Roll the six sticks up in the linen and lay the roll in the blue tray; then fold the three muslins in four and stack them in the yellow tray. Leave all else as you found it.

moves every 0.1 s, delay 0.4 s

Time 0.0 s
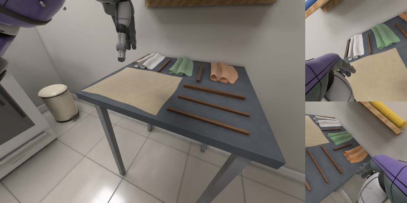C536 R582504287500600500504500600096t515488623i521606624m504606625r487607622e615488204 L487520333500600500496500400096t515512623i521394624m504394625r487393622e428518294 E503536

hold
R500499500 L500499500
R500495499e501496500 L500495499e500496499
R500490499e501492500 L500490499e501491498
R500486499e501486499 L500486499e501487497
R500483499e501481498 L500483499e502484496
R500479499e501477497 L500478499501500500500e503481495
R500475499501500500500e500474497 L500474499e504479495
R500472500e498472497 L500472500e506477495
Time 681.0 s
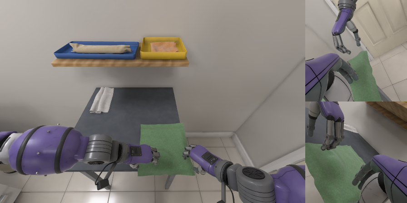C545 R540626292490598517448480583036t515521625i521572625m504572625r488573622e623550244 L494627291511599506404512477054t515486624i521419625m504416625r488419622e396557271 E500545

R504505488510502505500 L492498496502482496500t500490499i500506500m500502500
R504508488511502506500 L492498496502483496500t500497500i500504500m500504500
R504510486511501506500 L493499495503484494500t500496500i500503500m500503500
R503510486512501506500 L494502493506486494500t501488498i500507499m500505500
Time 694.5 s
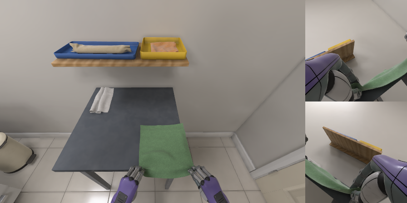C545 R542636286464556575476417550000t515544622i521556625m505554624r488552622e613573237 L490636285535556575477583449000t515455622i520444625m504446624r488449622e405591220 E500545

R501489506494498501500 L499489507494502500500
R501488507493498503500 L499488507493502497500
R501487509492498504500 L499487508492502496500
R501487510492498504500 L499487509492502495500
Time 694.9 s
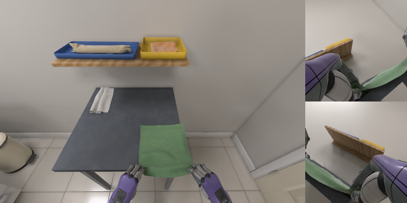C545 R542634287464560571473420554000t515544622i521556625m505554624r488552622e615570237 L489634286535560571474580446000t515454622i520444625m504446624r488449622e403589220 E500545

R501487510492498505500 L499487510492502495500
R501487509492498505500 L499487510492502495500
R501487510492498504500 L499487510492502496500
R501487511491499504500 L498487510492501496500
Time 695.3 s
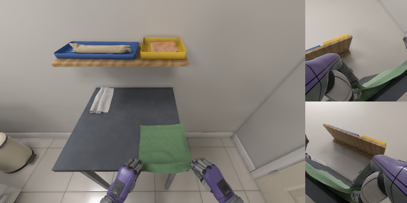C545 R542629290459566563475425562000t515544622i521556625m505554624r488552622e619563237 L489629289540566563475574438000t515454622i520444625m504446624r488449622e399586221 E500545

R501489512490500504500 L499488511491500496500
R500489514490501503500 L499488513490499497500e495493515
R500489514489502502500i499488495r500499500 L500489514489498498500
R500489515489502502500 L500490515488497498500
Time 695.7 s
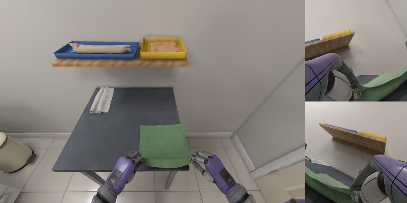C545 R542624293454570554477432569000t515545622i521556625m505554624r488552622e622556237 L489624293546570554478568430000t515454622i520444625m504446624r488449622e396582224 E500545

R500489515489502502500 L500490515488497498500
R500490515489502502500 L499489515488498498500
R500490515488503502500 L499490514489498498500
R500491516488503501500 L500491515489498498500
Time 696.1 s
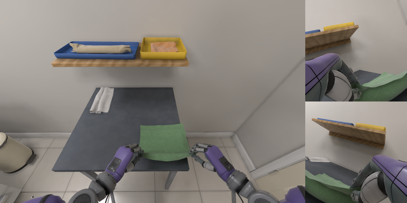C545 R542619299451576543482443580000t515545622i521556625m505554624r488551622e623551237 L489619298548576544482558420000t515454622i520444625m504446624r488449622e393579229 E500545

R500493516488502501500 L500494515488498498500
R500495517488502501500e499493512 L500496516487498499500
R500497518488502501500 L500497517487498500500
R500498518487502500500 L500497518487498500500
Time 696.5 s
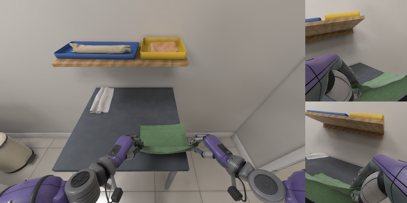C545 R542615305450581532486456589000t515545622i522556625m505554624r488551622e624547238 L489615304549581533487544411000t515454622i520444625m504447624r488449622e392577238 E500545

R500499517487502500500 L499498518488498500500
R500498518487502500500 L499498518488498499500
R500499518487502500500 L500499517487498499500
R500501517488502500500 L500501517487498500500
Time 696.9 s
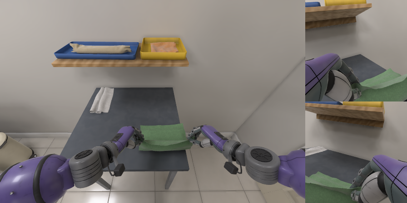C545 R542614311450584521489470595000t515545622i522556625m505554624r488551622e624545243 L489614310550584521489530405000t515454622i520444625m504447624r488449622e393574247 E500545

R500504517488502500500 L500503517488498500500e506491522
R500507517488502500500 L499506517489498500500
R500508517489502499500 L499508517489499501500
R500510517489501499500e486486530 L500510517489499501500
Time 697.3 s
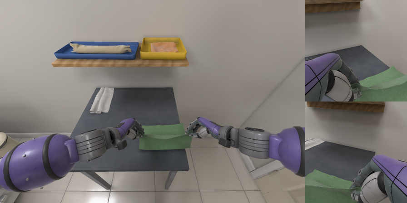C545 R542613318450586506491488599000t515545622i522556625m505554624r488551622e622542251 L489614316550586506492512401000t515454622i520444625m504447624r488449622e394571256 E500545

R500510517489501499500 L500510517490499501500
R500510518489502499500 L499510517490499501500
R500510517489502499500e481490527 L500509517489499500500
R500511516490501498500e483497522 L500510515490499501500
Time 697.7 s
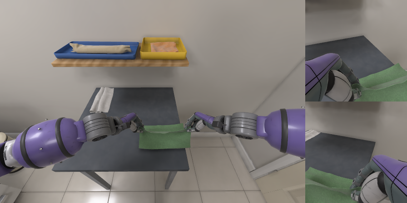C545 R542616325450586491494507600000t515545622i522556625m505554624r488551622e618538261 L488616324550586491495493400000t515454622i520444625m504447624r488449622e397568264 E500545

R500511515491501498500e486504516 L500511514491499502500
R499511513491501498500e487510514 L500512512492499502500
R500511512492500498500e489514510 L500511512492499502500
R499512510492500497500 L500512510492500503500
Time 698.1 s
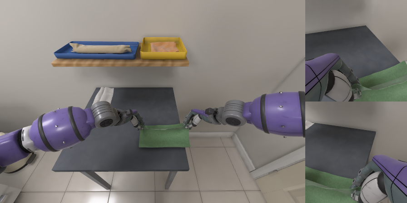C545 R542620332451584479496522597000t515545622i522556625m505554624r488551622e611532273 L488620330549584479496477403000t515454622i520444625m504447624r488449622e402567271 E500545

R500511511493500497500 L500511511493500503500
R499512511492501497500 L500513510492500503500
R500512510493501497500 L500511510493499503500
R500510509494500498500 L500509509494499502500
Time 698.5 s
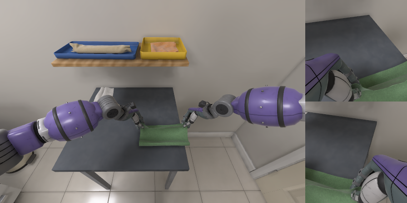C545 R542625337453583468497534594000t515545622i522556625m505554624r488551622e606536280 L488625335547582469498465406000t515454622i520444625m504447624r488449622e407567277 E500545

R500507506496500499500 L500507506496500502500
R500503504498500499500 L500503503498500501500
hold
hold
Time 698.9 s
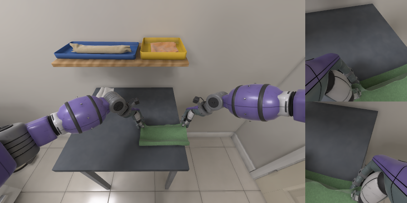C545 R542630341456580460499544590000t515545622i522556625m505554624r488551622e599540285 L488630339544580460500456410000t515454622i520444625m504447624r488449622e414567282 E500545

hold
R500500500
hold
hold
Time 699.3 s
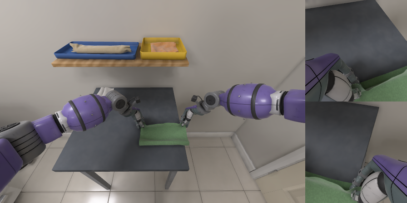C545 R542631342457580457499547588000t515545622i522556625m505554624r488551622e596542287 L488631340543580458500453412000t515454622i520444625m504447624r488449622e417567283 E500545

hold
hold
hold
hold
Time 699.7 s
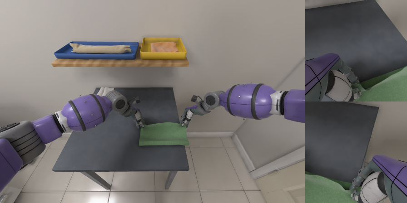C545 R542631342457580457499547588000t515545622i522556625m505554624r488551622e596542287 L488631340543580458500453412000t515454622i520444625m504447624r488449622e417567283 E500545

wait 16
R500500500499500500500 L500500500499500500500
R500501500495500500500 L500501501495501502500
R500502500491500499500 L500501501491502503500
R500502501489500499500 L501501501489502503500
R500502501489500499500r500501500 L501501501489502503500t502486494
R500500501492499500500t502507497i499494497m500500499r500504500 L500498502493502503500t501494497i500507497m500500499r500496500
R500498502t501492501i499504499m499507501r500511500 L500496502497501501500t500508501i501497500m500492501r500489501
R500497503500500500500t500482503i499510500m499512501r500516501 L500497502t500518502i501491500m500488501r500485501
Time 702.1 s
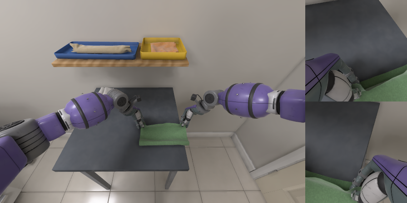C544 R542632342457577452500553585000t515545622i522556625m505554624r488551622e594543288 L488631340541578452500447415000t515454622i520444625m504447624r488449622e420567286 E500545

R500498502t500480503i500511501m500511501r500511500 L500498502t500519503i500490501m500488502r500489500
Rt500487502i500508501r500507500 Lm500494501
Rt500495500r500502499 L500499501t500504501i500497500
R500500501t500499500 Lr500499500
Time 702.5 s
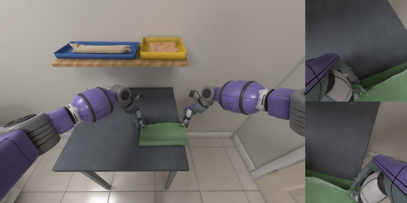C545 R542631342458571443499562578000t515545621i521557625m504557624r488555622e590546290 L488631340538573443500438421000t515455622i521443625m504444624r488445622e425566289 E500545

L500499501
R500500501i500499500
R501500501 L499499501
R506499502 L494499502
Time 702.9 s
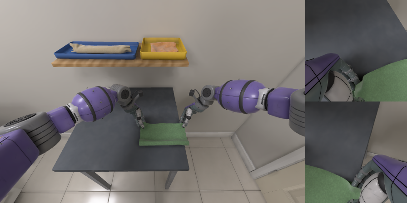C545 R542631343458571444500562579026t515526624i521568625m504567625r487567622e590545290 L488630341538573443500438421025t515473624i521434626m504434625r488434622e425565289 E500545

R511499503 L489497503
R515499503 L486496503
R515499502 L486496503
R516499503 L486497503
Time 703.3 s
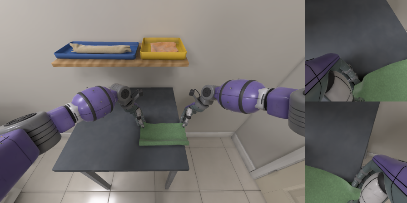C545 R542631343458571444500562579027t515526624i521567625m504568625r487568621e590546291 L488630341538573443500438421024t515473625i521433625m504434625r488433622e425565289 E500545

R515499502 L487496503501500500500
R512498500504496503500e508498495 L488493500506504500500
R508496497509493506500 L491490496511508500500e478493492
R508495496511491507500 L491488493513509500500
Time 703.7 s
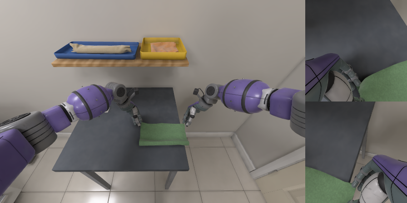C545 R547630344458571444500562579027t515526624i521567625m504568625r487568621e591546290 L484629342538573443500438421024t515473625i521433625m504434625r488433622e423564289 E500545

R508496495511491507500 L492487493513509499500
R508496496511491508500 L492488493513510499500
R508496496511491508500 L492488494514510499500
R507495496510491508500 L492488494514509499500
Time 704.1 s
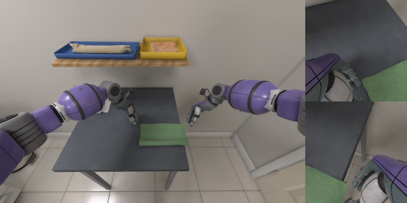C545 R552629344458573446493556582027t515526624i521567625m504568625r487568621e595546287 L478626342535578447496445417024t515473625i521433625m504434625r488433622e417562286 E500545

R507496496510492507500 L492488494512508499500
R505498497506495504500 L495493496507506499500
hold
R500500501500500501500 L500500500500500500500
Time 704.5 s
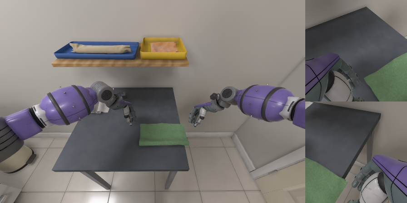C545 R556628343457577453476541588027t515526624i521567625m504568625r487568621e602548281 L474621340529587459483463409024t515473625i521433625m504434625r488433622e407560281 E500545

hold
L500500500
hold
R499500500e500505497
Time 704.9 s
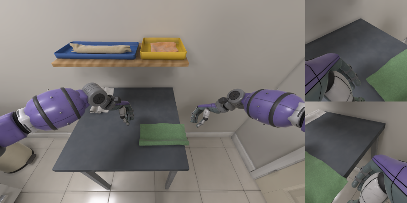C544 R558627342455578456467531589027t515526624i521567625m504568625r487568621e604550277 L472618339527591468475474407024t515473625i521433625m504434625r488433622e402559277 E500545

Re501512494
Re500517492
Re499518492
Re498518492
